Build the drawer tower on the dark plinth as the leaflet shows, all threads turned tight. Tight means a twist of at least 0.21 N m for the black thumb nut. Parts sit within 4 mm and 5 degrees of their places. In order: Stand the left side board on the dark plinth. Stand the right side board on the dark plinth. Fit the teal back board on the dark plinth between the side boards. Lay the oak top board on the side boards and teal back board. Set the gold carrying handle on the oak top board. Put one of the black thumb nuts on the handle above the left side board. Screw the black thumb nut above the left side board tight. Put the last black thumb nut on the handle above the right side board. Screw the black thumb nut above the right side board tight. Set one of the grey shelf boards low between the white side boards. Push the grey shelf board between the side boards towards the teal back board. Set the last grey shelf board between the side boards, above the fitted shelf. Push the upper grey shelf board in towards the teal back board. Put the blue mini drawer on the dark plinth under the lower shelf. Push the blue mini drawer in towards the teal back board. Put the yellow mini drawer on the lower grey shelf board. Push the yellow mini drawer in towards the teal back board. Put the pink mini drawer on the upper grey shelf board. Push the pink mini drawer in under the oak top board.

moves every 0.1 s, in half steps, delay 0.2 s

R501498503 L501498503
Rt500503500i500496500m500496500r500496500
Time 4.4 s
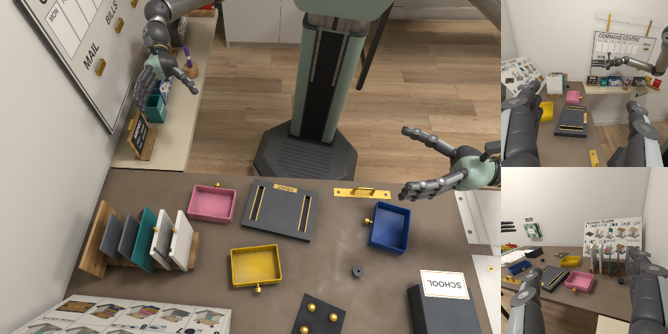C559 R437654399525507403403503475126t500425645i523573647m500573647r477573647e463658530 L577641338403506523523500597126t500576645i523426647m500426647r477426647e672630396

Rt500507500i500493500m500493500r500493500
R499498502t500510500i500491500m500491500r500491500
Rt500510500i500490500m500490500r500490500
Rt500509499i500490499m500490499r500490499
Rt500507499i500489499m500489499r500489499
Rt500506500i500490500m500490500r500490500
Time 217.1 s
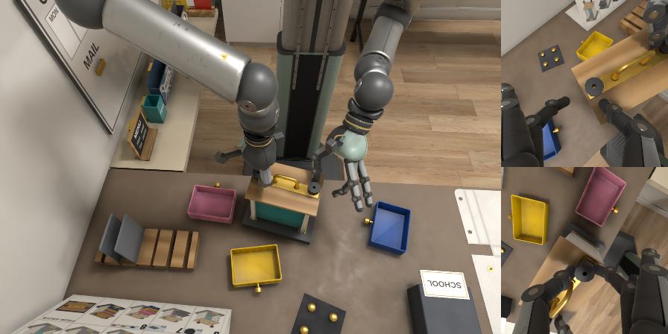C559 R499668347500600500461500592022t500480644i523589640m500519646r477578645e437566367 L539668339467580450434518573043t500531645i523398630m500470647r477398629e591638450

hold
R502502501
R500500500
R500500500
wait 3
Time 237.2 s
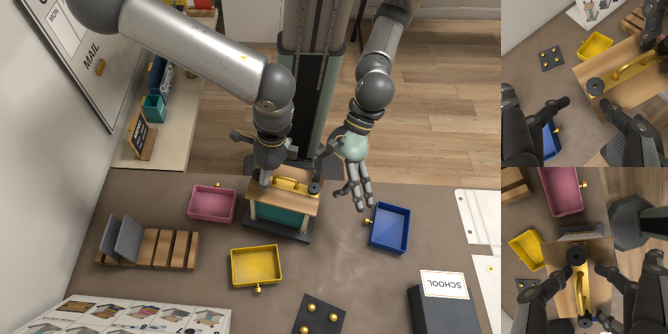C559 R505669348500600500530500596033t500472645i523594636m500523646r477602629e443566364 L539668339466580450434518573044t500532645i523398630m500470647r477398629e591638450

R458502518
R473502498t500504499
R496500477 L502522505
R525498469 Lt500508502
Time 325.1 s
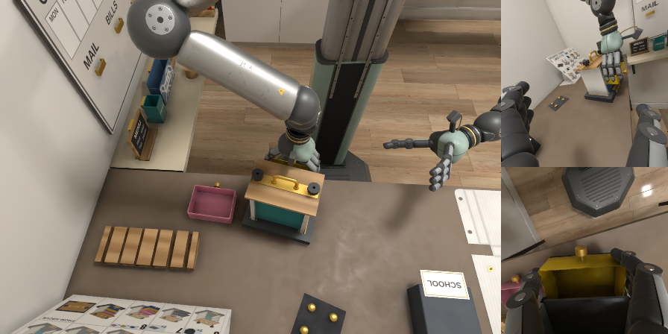C559 R522690364499600500596501471123t500424645i523548649m500565646r477565646e460579366 L591670355407511465473544585126t500588638i523414639m500414639r477414640e704603406

hold
Rt500499500i500502500m500500499r500500499
Ri500502500m500501500r500501500
Rt500496497i500506500m500505500r500505500
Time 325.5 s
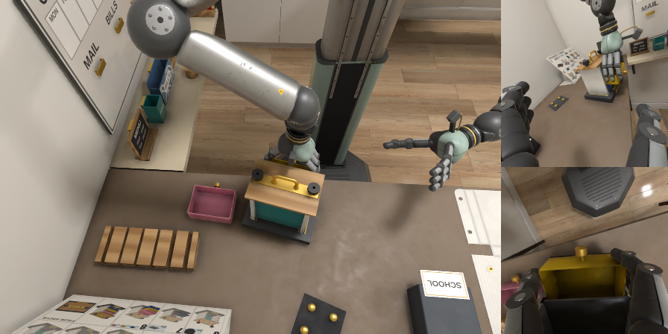C559 R522690364499600499596501471126t500422644i523548649m500567646r477567646e460579366 L591670355407512465473544586126t500588638i523414639m500414639r477414640e704603406

Rt500492495i500517499m500510499r500509499
Rt500490494i500525497m500512497r500512497
Rt500489493i500527492m500511495r500512495
Rt500491494i500520491m500509495r500510495
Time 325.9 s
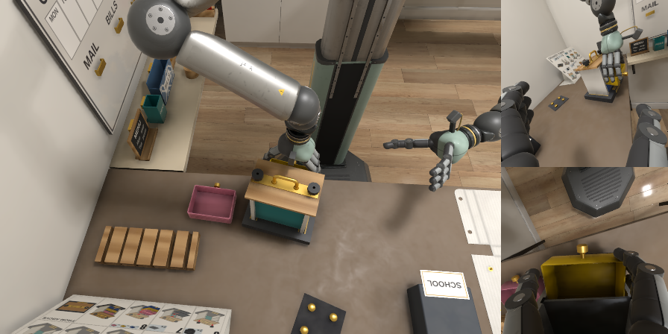C559 R522691364498600500596501471126t500418641i523560649m500575645r477575645e460579366 L591670355407512465473544586126t500588638i523414639m500414639r477414640e704603406

Rt500495496i500512493m500506496r500506496
Rt500499499
Rt500501500i500503498
Rt500502501
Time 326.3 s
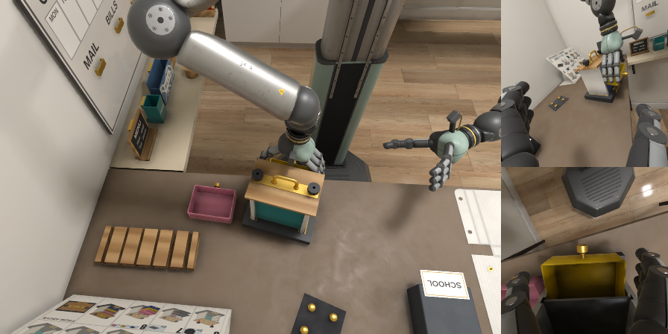C559 R522690364498600499596501471126t500409635i523584641m500585640r477585640e460579366 L591670355407512465473544586126t500588638i523414639m500414639r477414640e704603406

Rt500502502
Rt500502502
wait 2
R499500502
R502500507
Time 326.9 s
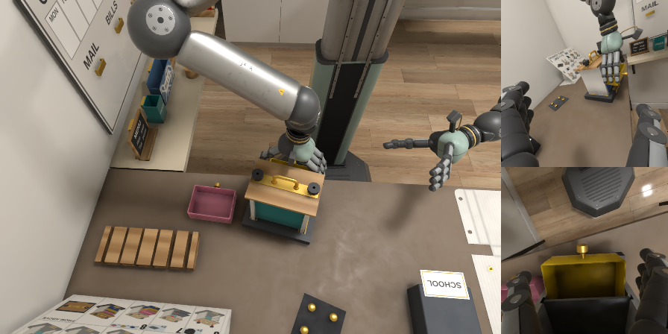C559 R522691364498600499596501471126t500412637i523586639m500586640r477586639e460579366 L591670355407512465473544586126t500588638i523414639m500414639r477414640e704603406

R505500519
R510498530
R511498539
R512498541
R513498544e508510497
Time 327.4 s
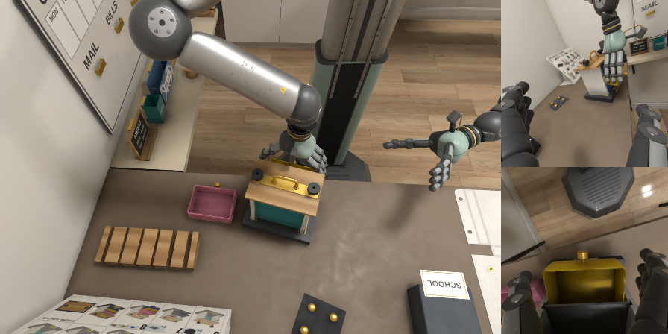C559 R524691368498600499596501470126t500412637i523586639m500586640r477586639e460581366 L591670355407512465473544586126t500588638i523414639m500414639r477414640e704603406

R501502537497500501500e501508503
R482512525490500503500e487508516
R470520516486500503500
R464522514486500503500
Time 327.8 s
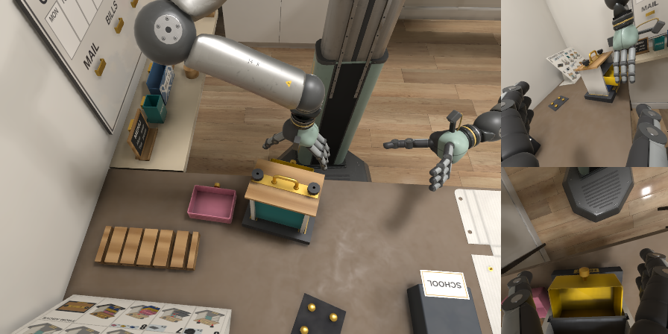C559 R525691376498600498596501470126t500412637i523586639m500586640r477586639e460583367 L592670355407511465473544586126t500588638i523414639m500414639r477414640e704603406

R462522515486500503500
R464522516486500503500
R467518508486500503500e468504550
R467516498488500504500e467504551
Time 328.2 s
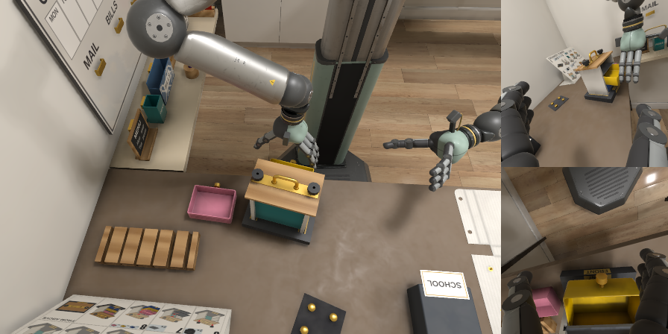C559 R517696379495599487595501470126t500412638i523586639m500586640r477586639e454585376 L591670355407512465473544586126t500588638i523414639m500414639r477414640e704603406

R469508479492500503500e472500545
R476498456
R481492445
R486492449498500499500
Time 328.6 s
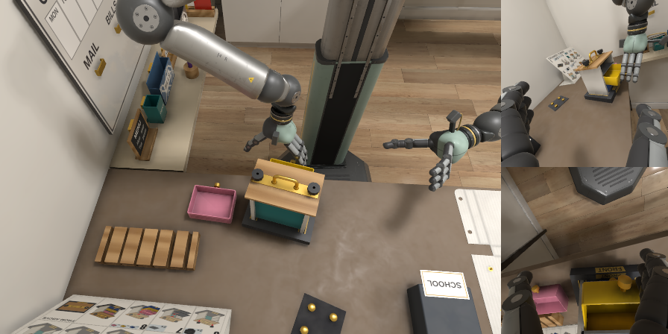C559 R511699377493598480595501470126t500412638i523586639m500586640r477586639e449585384 L591670355407512465473544585126t500588638i523414639m500414639r477414640e704603406

R491496464
R493498480
R495498490
hold
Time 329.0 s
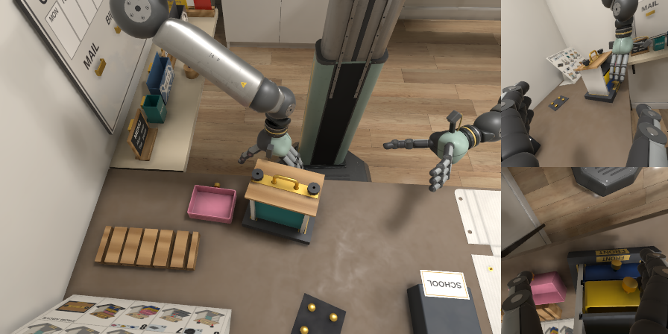C559 R507698366493598480595501470126t500412638i523586639m500586640r477586639e447582383 L591670355407512465473544586126t500588638i523414639m500414639r477414640e704603406

hold
hold
hold
hold
R500498500
